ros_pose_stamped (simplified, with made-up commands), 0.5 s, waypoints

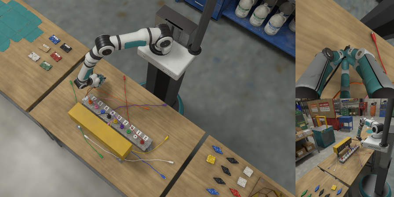R 340 -303 59, -69 6 -72, 30 93 -21, 9, tips 0 -11 147, 12 -4 147, 7 9 147, -7 12 147, -13 -6 147. Base. Camera 1022 525 1965, -37 -22 -90, -61 79 6
pose: {position: {x: 0.3395, y: -0.3032, z: 0.0594}, orientation: {x: -0.183, y: -0.909, z: 0.043, w: 0.371}}
gripper: {position: 0.0085}
thumb: {thumb_x: 0.0000, thumb_y: -0.0114, thumb_z: 0.1468}
index: {index_x: 0.0120, index_y: -0.0039, index_z: 0.1470}
middle: {middle_x: 0.0072, middle_y: 0.0094, middle_z: 0.1470}
ring: {ring_x: -0.0069, ring_y: 0.0117, ring_z: 0.1475}
little: {little_x: -0.0129, little_y: -0.0057, little_z: 0.1473}
base: {forward: 0.0000, left: 0.0000, turn_left: 0.000}

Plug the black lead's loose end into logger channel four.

pose: {position: {x: 0.3390, y: -0.3035, z: 0.0609}, orientation: {x: -0.183, y: -0.910, z: 0.043, w: 0.369}}
gripper: {position: 0.0000}
thumb: {thumb_x: 0.0000, thumb_y: -0.0100, thumb_z: 0.1459}
index: {index_x: 0.0092, index_y: -0.0030, index_z: 0.1463}
middle: {middle_x: 0.0053, middle_y: 0.0076, middle_z: 0.1463}
ring: {ring_x: -0.0060, ring_y: 0.0058, ring_z: 0.1459}
little: {little_x: -0.0080, little_y: -0.0014, little_z: 0.1459}
base: {forward: -0.0002, left: 0.0002, turn_left: 0.000}
